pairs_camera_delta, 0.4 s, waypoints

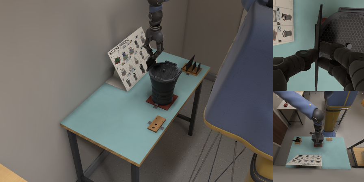R 101 -222 1780, -1 72 69, 85 37 -37, 0, tips 0 -10 175, 15 8 177, -15 8 177. Base. Camera 2070, 0 -76 -65

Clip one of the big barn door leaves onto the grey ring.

position x=+0 y=+3 z=-1 thumb thumb_x=+0 thumb_y=+28 thumb_z=-16 index index_x=+0 index_y=-24 index_z=-12 middle middle_x=+0 middle_y=-22 middle_z=-11 | base forward=+0 left=+0 turn_left=+0.0
